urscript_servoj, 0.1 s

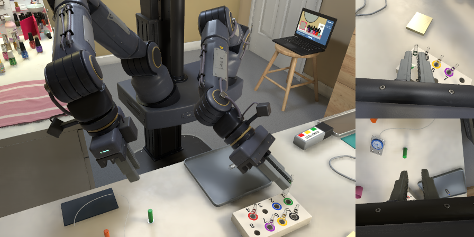R joints 48 29 31 67 -14 78 -83, 502 -447 133, 16 30 -94, -88 47 0, 22. L joints -56 83 -32 43 -45 55 -86, 660 -168 84, 80 30 -51, 38 -93 5, 10. Torso joints 354. Camera 911 -607 558, -69 45 -57, 54 84 1
servoj([0.8370, 0.5083, 0.5454, 1.1620, -0.2421, 1.3665, -1.4503]) # right
rq_move(204) # right
servoj([-0.9793, 1.4408, -0.5519, 0.7513, -0.7920, 0.9666, -1.5079]) # left
rq_move(232) # left
set_torso([0.354])

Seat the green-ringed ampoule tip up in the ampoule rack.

servoj([-0.9811, 1.4855, -0.5887, 0.7548, -0.8317, 0.9506, -1.4873]) # left
rq_move(238) # left
